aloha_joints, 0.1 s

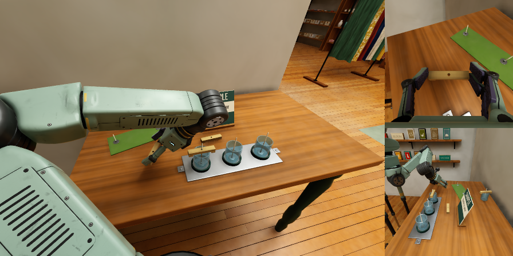R joints -55 121 79 132 86 113 -143, 603 53 919, 26 66 -71, 93 -36 0, 87. Torso joints 548. Base. Camera 240 -14 1289, 77 -13 -63, -17 -99 0
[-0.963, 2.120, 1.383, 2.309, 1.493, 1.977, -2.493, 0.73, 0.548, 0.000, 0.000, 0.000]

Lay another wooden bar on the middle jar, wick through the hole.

[-0.909, 2.139, 1.337, 2.311, 1.507, 1.962, -2.405, 0.68, 0.548, 0.000, 0.000, 0.000]
